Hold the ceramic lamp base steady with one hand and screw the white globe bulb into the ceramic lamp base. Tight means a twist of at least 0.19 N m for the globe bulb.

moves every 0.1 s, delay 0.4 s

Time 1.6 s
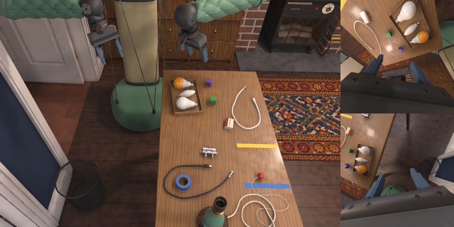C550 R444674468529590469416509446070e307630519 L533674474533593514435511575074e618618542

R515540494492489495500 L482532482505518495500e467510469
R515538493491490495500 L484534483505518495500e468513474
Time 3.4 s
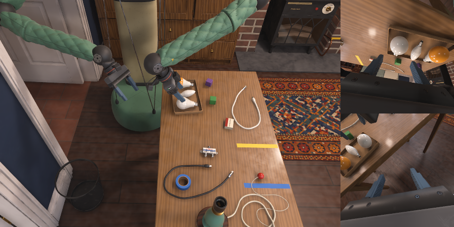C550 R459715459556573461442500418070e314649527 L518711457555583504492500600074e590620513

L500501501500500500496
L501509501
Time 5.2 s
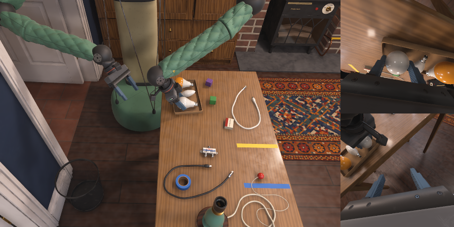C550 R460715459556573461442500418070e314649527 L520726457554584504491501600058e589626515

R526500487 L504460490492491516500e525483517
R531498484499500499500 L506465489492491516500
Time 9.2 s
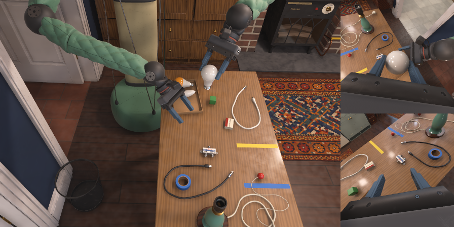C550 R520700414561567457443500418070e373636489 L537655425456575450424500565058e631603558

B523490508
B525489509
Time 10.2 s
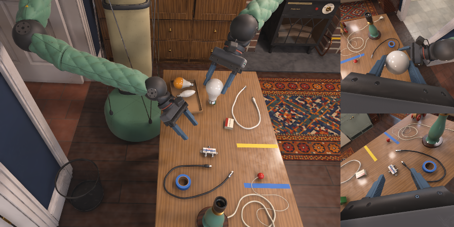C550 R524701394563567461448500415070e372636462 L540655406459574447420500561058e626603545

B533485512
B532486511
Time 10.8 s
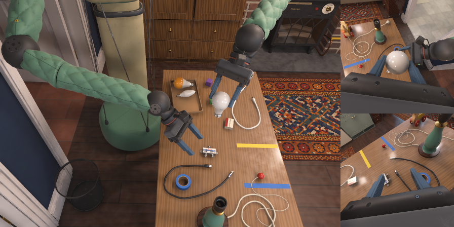C550 R527701378565567465452500412070e373636437 L543656390462574445417500556058e622603534

B527488510
B525489509
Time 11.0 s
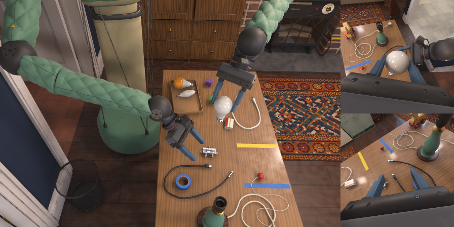C550 R529701372566567466454500411070e373636429 L544656385463574444416500555058e621603530

B522490508
B520491507
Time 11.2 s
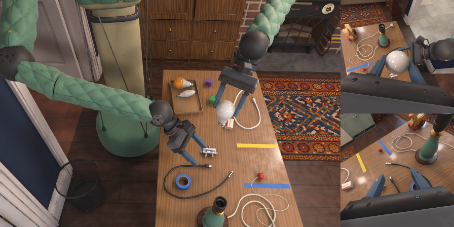C550 R530701367566567467455500411070e374636421 L545656380464574443416500554058e620603527

B519492507
B516493506
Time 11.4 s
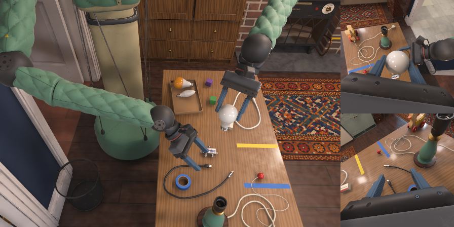C550 R532701363567567468457500410070e374636414 L547656376465574443415500552058e619603524

B513494505
B510495504
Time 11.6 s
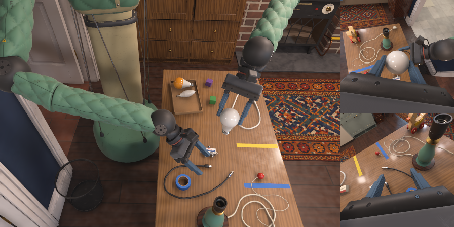C550 R532701359567567469457500409070e375636409 L547656373466574443414500551058e618603521

B508496503
B505498502
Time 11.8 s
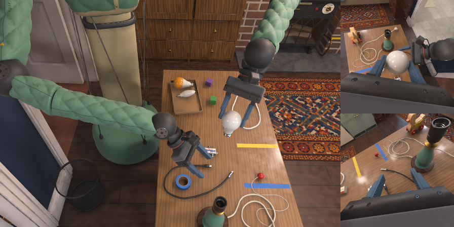C550 R534700356567567469459500409070e376636402 L548655369466574442414500550058e617603518

hold
hold
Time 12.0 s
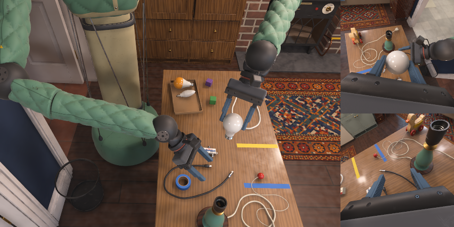C550 R534701354568567470459500409070e376636401 L549656368466574442413500550058e617603517

hold
hold
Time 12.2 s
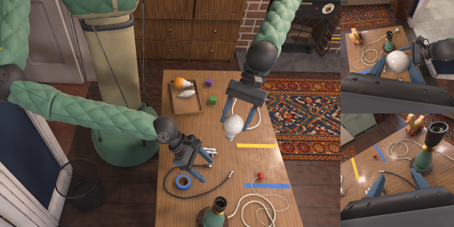C550 R535700353568567470459500409070e376636398 L549656367467574442413500550058e616603516

hold
R495496489499503498500 L495499487
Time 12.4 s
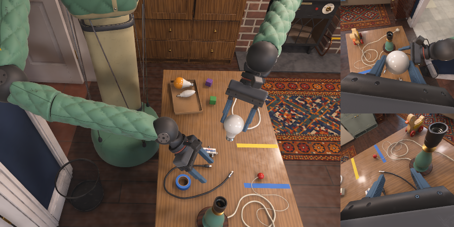C550 R535700353568567470459500409070e376636398 L549655367467574442413500550058e616603516

R491494476497505495500 L492500472
R488494463496508493500 L488500458
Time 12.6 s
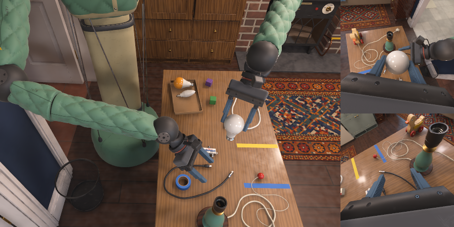C550 R535700353568567470459500409070e376636398 L549655367467574442413500550058e616603516

R489495456496509492500 L487500450
R496499454496509492500 L486501446501500500500e476515443
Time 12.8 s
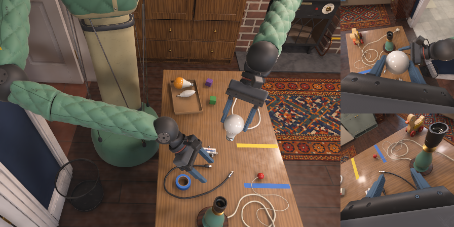C550 R535700353568567470459500409070e376636398 L549655366467574442413500550058e616603515

R505504457496508493500 L487502447e474513444
R517513466497505495500 L487504448e471513445
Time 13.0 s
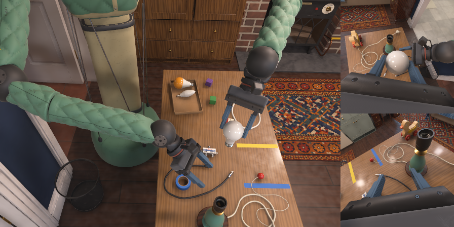C550 R532699346569563465455499411070e375637398 L547656359466574442413500550058e614605510

R526517474498503497495 L488509450e468514445
R526516483499501499500 L490513461
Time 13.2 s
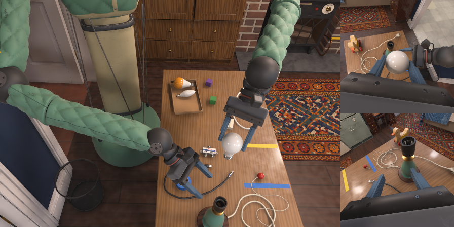C550 R531698336570558458449500414070e374640400 L545657348466574442413499550058e611609500

R521514490 L492515473
R512507494 L495514487
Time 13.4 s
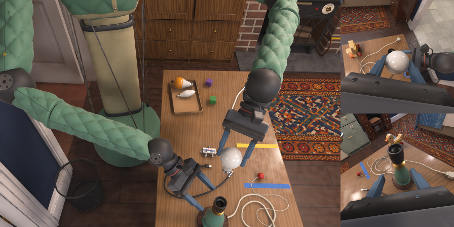C550 R533701327570554454445500417070e378643402 L542658336466575443413499550058e606610490

R507504499500500500495 L496510496
R502501501 L498504500
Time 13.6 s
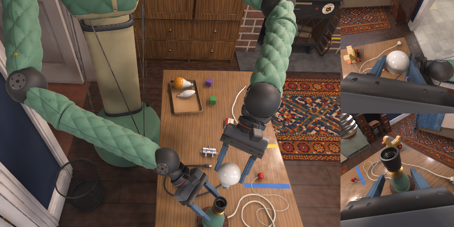C550 R538705321570553452444501417070e387643403 L540660326466575443413499550058e600613480

R501500504500500500495
hold
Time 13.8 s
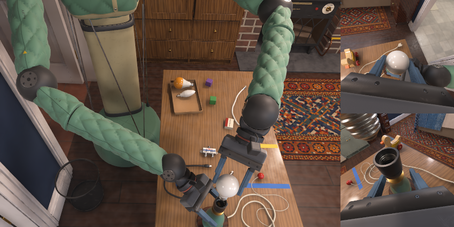C550 R542708319570553452444500417065e395642404 L538664321466575443413499550058e596615474

R499500505501500501495
hold
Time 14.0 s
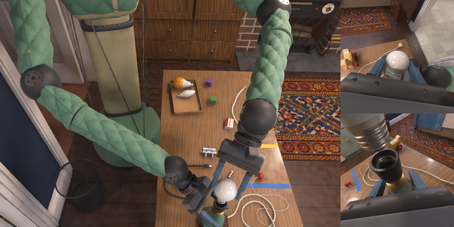C550 R543709317570553452444500417060e398641404 L538666320466575443413499550058e595616473

R498499504500500500495
hold
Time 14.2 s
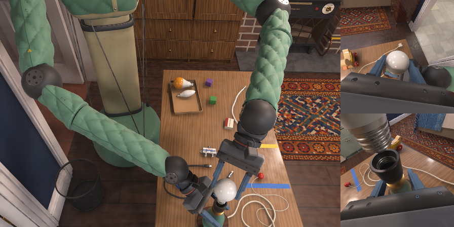C550 R544709318570552452444500417055e399641404 L538666320466575443413499550058e594616473

R498498504500500500495
R499498504
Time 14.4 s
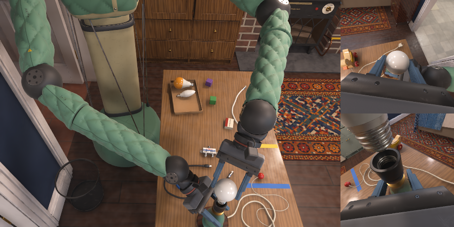C550 R544709318570553452444500417050e399640404 L538666320466575443413499550058e594616473

R499499504500500500495
hold
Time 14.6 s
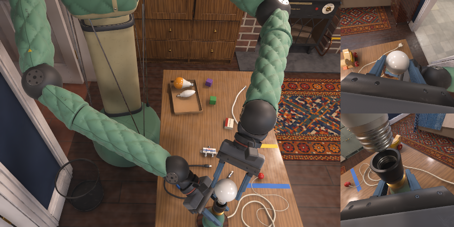C550 R544709318570553452443500418045e399640404 L538667320466575443413499550058e594616473

R499500504500500500495
hold
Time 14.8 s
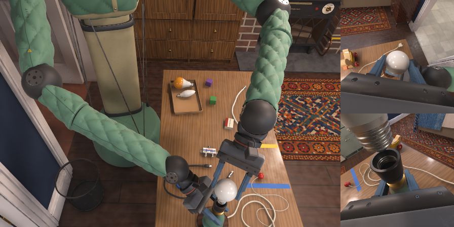C550 R544709318570553452443500418040e399641404 L538666320466575443413499550058e594616473

hold
hold
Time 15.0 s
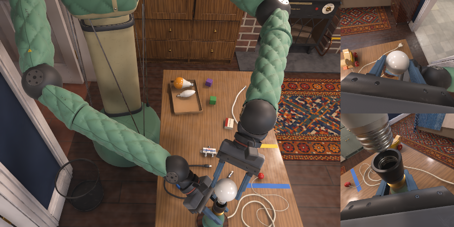C550 R544709318570553452443500418036e399641404 L538666320466575443413499550058e594616473

L499499502
L499502502501500500500
L499504502
L499504501
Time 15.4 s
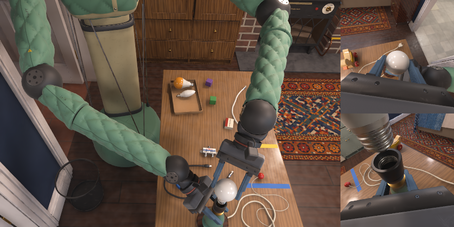C550 R544709318570553452443500418036e399641404 L538666320466575443413499550058e594616473

L499503501
L498503501
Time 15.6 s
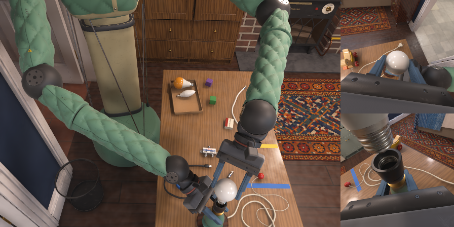C550 R544709318570553452443500418036e399641404 L538667320466575443413499550058e594616473

L498504501
L498504501
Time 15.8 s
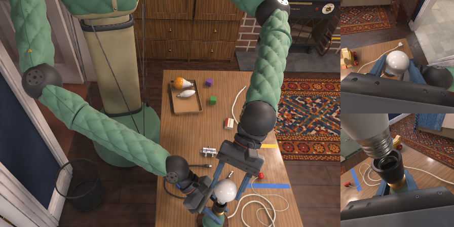C550 R544709318570553452443500418036e399641404 L538668320466575444413498550058e594617473

L499504501
L499504501
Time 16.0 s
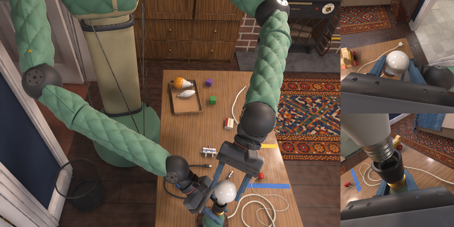C550 R544709318570553452443500418036e399641404 L538669320466575443413499550058e594617473

L499504501
L498504501
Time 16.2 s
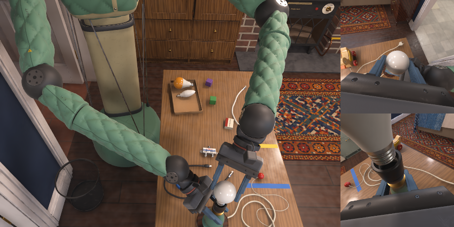C550 R544709318570553452443500418036e399641404 L538671320466575443413499550058e594618473

L498503502
L498502502
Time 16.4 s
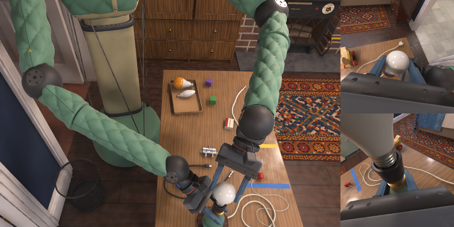C550 R544709318570553452443500418036e399641404 L538672320466575443413499550058e594618473

R498498503 L498498501
hold
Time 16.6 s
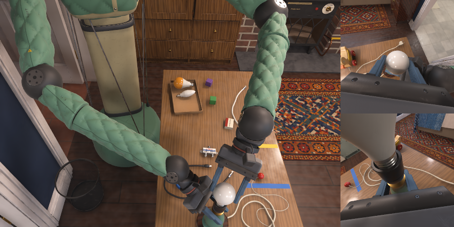C550 R544709318570553452443500418036e399641404 L538673320466575443413499550058e593619473

hold
hold
